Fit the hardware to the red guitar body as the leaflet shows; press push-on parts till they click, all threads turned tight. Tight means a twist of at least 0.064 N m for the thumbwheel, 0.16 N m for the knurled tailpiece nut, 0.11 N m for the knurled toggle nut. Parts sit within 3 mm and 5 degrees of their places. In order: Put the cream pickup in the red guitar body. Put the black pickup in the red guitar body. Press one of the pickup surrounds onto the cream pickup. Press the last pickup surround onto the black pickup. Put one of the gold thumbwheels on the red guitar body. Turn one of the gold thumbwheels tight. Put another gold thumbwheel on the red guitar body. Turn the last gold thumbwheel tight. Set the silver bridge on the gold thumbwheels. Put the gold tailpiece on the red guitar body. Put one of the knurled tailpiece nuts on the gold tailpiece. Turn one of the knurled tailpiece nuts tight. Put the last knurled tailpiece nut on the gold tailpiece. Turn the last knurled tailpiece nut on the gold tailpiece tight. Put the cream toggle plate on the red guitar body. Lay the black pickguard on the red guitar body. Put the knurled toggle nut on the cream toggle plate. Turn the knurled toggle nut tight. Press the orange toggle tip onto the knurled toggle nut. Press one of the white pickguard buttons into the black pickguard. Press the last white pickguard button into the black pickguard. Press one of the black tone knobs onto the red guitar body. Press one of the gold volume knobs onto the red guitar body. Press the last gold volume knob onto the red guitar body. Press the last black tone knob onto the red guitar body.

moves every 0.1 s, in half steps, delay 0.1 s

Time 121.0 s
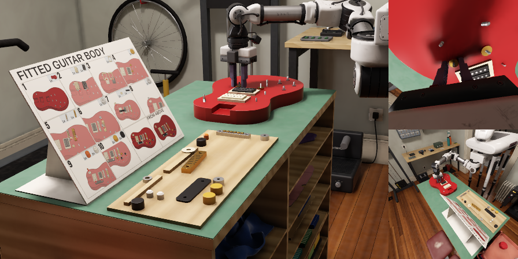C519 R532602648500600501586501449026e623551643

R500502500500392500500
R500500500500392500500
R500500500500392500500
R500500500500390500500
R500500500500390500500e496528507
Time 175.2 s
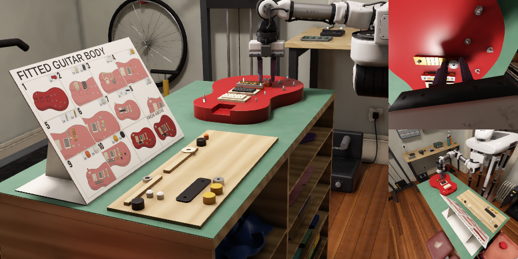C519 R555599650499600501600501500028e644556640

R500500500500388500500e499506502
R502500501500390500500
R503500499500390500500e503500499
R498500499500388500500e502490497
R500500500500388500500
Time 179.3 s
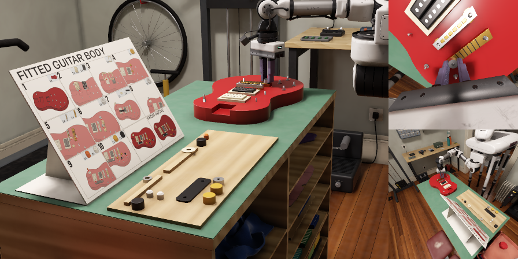C519 R556599650500600501448499586020e645547636

R496500500499612502500
R496500500500614500500e499504502
R496500500500614500500e499504502
R495500501499612502500e499504502
R495500501501612503500e500500500
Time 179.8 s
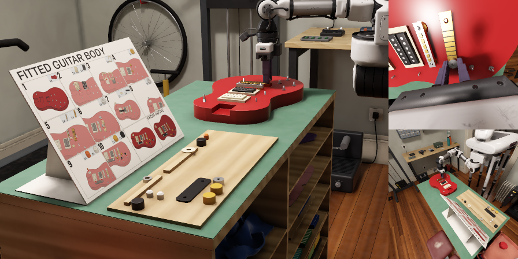C519 R556600650500600500554500584020e645546636

R495500501502614501500e500498500
R496500502502614501500e499504502
R496500502502614501500
R496500502502612501500e499504502
R496500502500612500500e499502502
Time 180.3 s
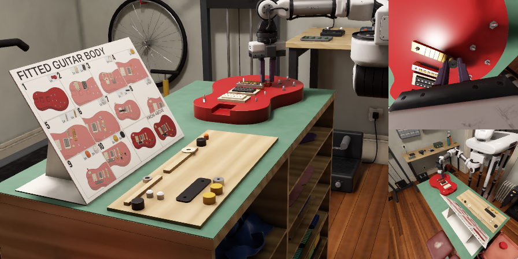C519 R556600650500600501600500507020e645546636

R498500503500614500500e499504502
R498500503502614501500e500500500
R499500502500614500500
R499500502500610500500
R499500502500588500500e500482493
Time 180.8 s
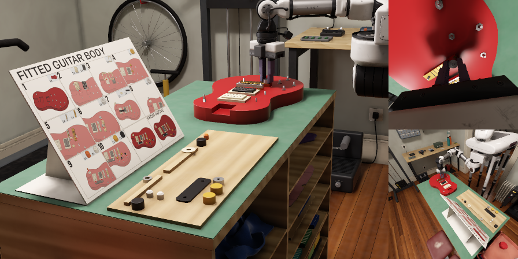C519 R555600650499600500558501419020e645545636

R499500502500562500510e501512505
R499500502500534500508
hold
hold
hold
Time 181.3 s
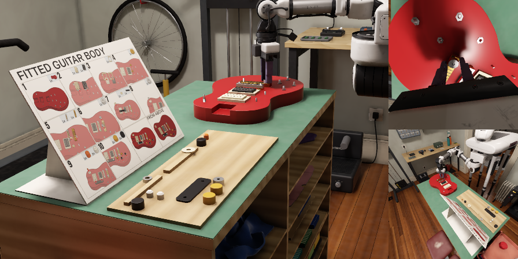C519 R555600650499600501523501403028e645544636

hold
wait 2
R500500500500454500500e502522508
R500500500500408500500
R500502500500390500500
R500500500502388501500
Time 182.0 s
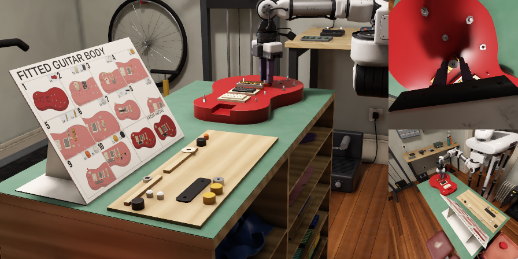C519 R555600650499600500553501415028e645548637

R501500498502388501500
R500500500500388500500e493536512
R498500499501388498500
R498500499502388501500e499506502
R500500500500388500500
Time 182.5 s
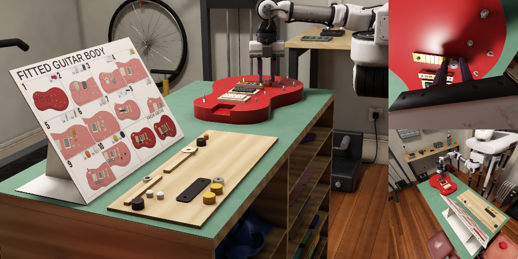C519 R555600650499600501599501511028e644557640

R502500501500388500500
R500502500500388500500e501496498
R500500500500388500500
R500498500502388501500e500500500
R500500500502388501500e502490497
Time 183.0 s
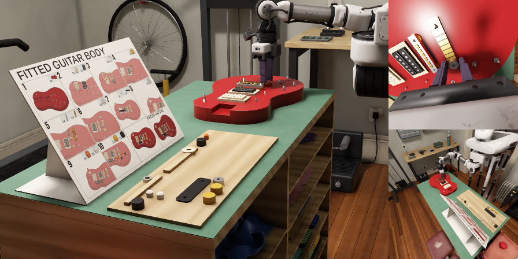C519 R555599650500600501551500586028e644557640

R502502501500388500500
R500500500500388500500e499506502
R498500499500388500500e498494499
R500500500500386500500
R500500500500386500500e500498500
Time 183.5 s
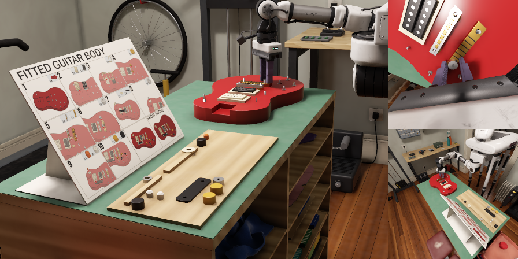C519 R555600650499600501453499588028e644557640

R500500500500388500500e501494498
R500500500502388501500
R500500500500392500500e502506501
R500500500500412500500e500484496
R500500500500438500500
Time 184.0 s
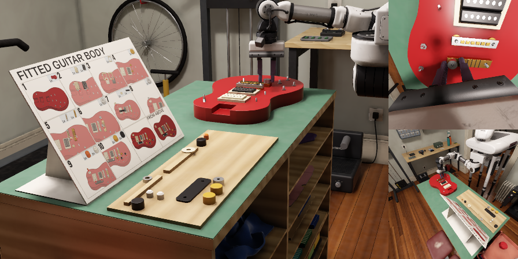C519 R555600650499600501400499498028e644557640

R500500500500468500500
R500500500500488500500
hold
R500500500500500500485
hold
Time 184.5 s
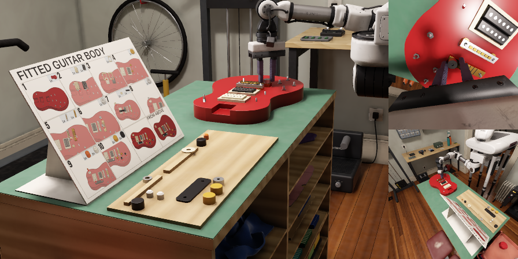C519 R555600650499600501403499476028e644557640

hold
hold
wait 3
R498500499500502500490
hold
hold
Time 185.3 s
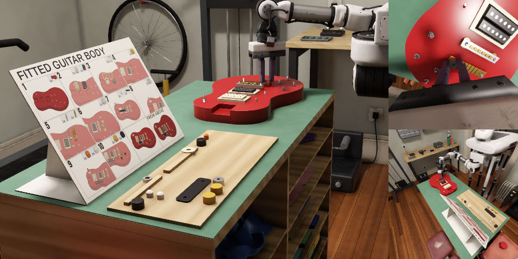C519 R556600650499600500403500477020e644557640

hold
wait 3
R498500499500542500500
R498500499500584500500
R498500499500602500500
R498500499500602500500
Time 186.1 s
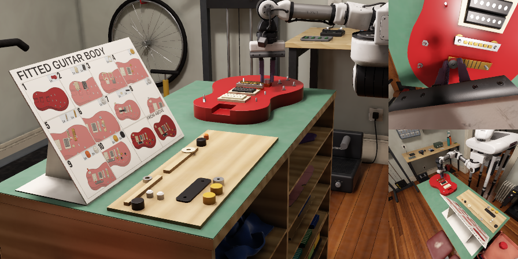C519 R556600650499600501403499525020e645553639

R498500499500604500500
R498500499500604500500
R497500501500604500500e500478493
R497500501500604500500e497492498
R497500501500604500500
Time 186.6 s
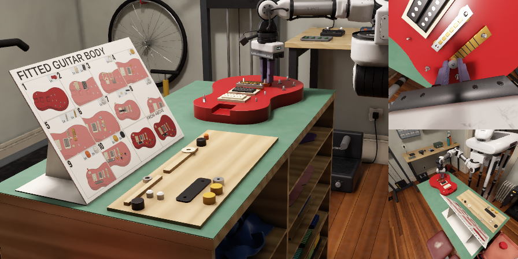C519 R556600650500600501455499589020e645547636

R496500500500604500500e499502502
R496500500500604500500
R497500501499602502500e499506502
R497500501499602502500e501508503
R497500501500604500500e499502502
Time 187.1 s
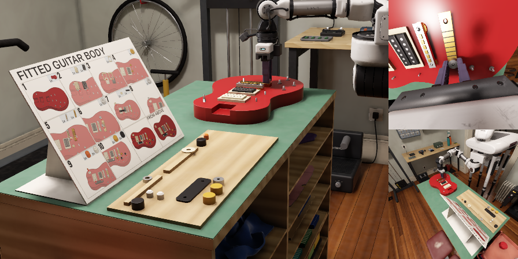C519 R556600650500600501554500584020e645547636

R497500501500604500500e498506503
R497500501500604500500
R497500501500604500500e500500500
R497500501500602500500e501506503
R497500501500588500500
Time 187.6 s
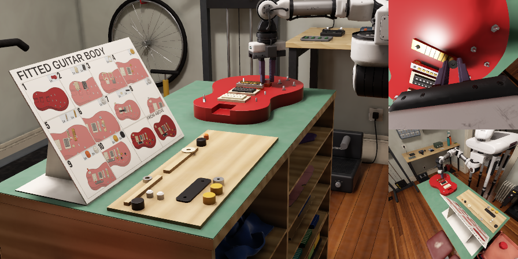C519 R556600650500600501600500505020e645547636

R497500501500570500500
R497500501500552500500e500502500
R499500502500538500500e499522509
R499500502500522500500
hold
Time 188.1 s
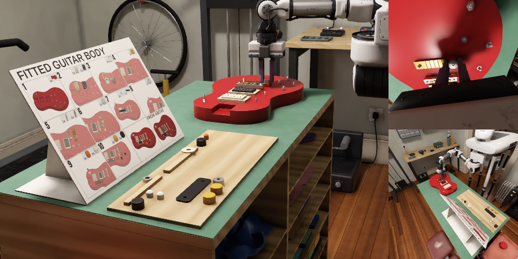C519 R556600650500600500594500465020e645547637

hold
R497500501502504501510
R497500501502504501509
hold
hold
R500496500500500500500
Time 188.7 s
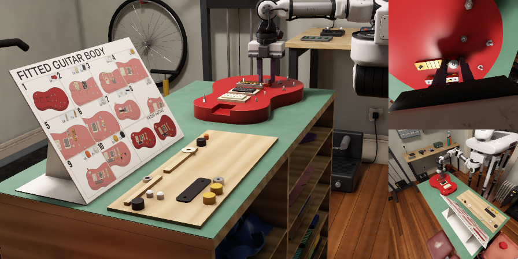C519 R555600650500600501593501462030e645547637

R500480493500496500500
R496466479500492500497
R487466448500482500500
R476478416500472500500e482492503
R472488396498468499500
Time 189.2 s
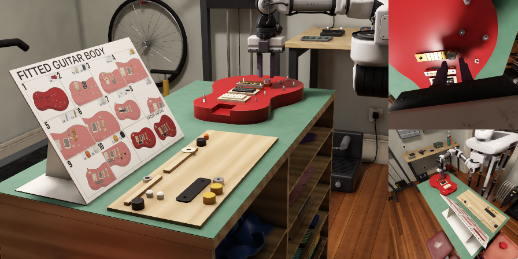C519 R554594645499600501595501468027e644545636

R470494391498466499500
R471496389500464500500
R471498389499464502500e448498513
R469500388497466501500e433522525
R469502388498466499500e416522524
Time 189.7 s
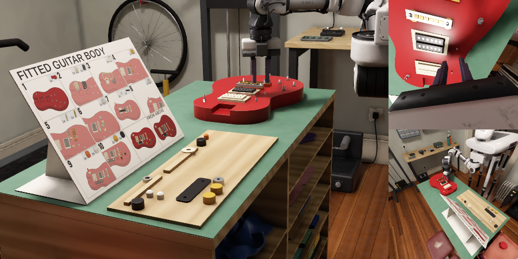C519 R546593616499600501600501500027e634542638

R469504388500466500500e413504513
R471502389500466500500
R471504389498466499500e404486496
R471506389498464499500e386514499
R470506391499464502500e380518490
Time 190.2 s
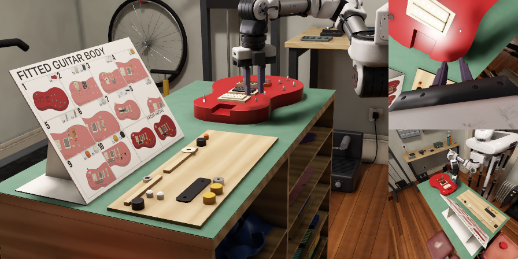C519 R537594584500600501594500534027e604544641

R468506390499466502500e382502475
R471506389498466499500
R471508389498466499500e380506455
R470510391500466500500e374524450
R470510391499464502500e382518436
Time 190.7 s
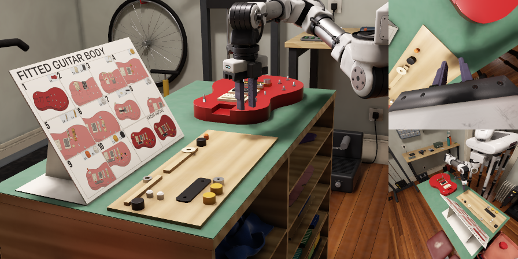C519 R530595557500600501581500559027e578544634

R471510389499464502500e397502426
R471510389499466502500e406498420
R471512389500466500500
R470512391500466500500
R470512391499466502500
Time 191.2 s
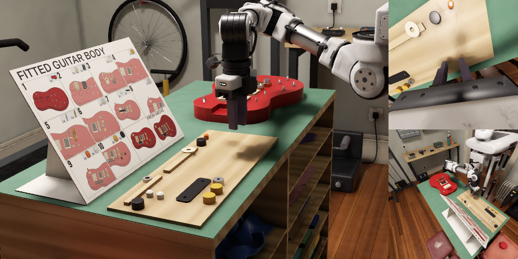C519 R521598525500600501555500583027e546545609

R470514391497466501500
R468516390498464499500
R469518393500464500500e447522398
R470520398499468502500
R475522410499472502500
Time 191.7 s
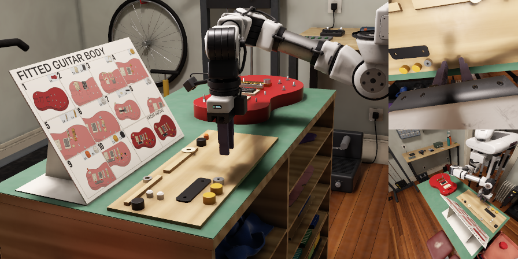C519 R514602496500600500526500597027e531549582

R480520432499478502500
R486520457499484502500
R493512481
hold
hold
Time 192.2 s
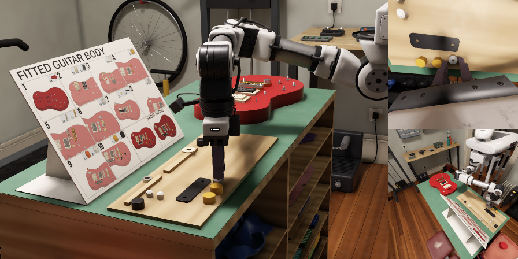C519 R510606483499600500511500599027e528552572

hold
hold
R498512499
R498522499
R500524500
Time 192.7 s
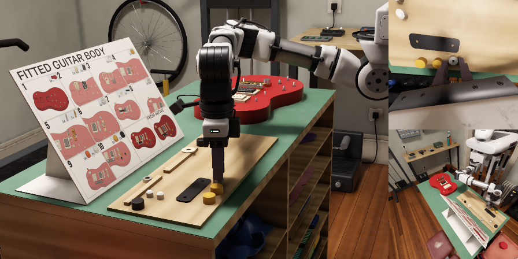C519 R510609483499600500512500599027e527553572

R499518502
R499510502
R500504500
hold
R500500500500498500486
hold
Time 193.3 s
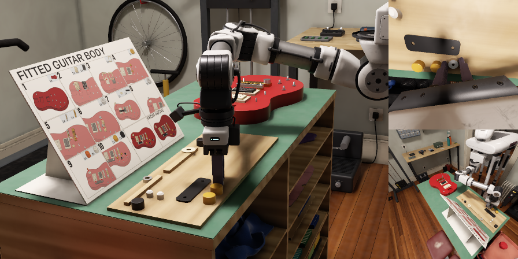C519 R510611483499600500511500599027e527554572

R500500500500500500500
hold
hold
hold
hold
R500500500500500500490
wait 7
R502480508500494500500
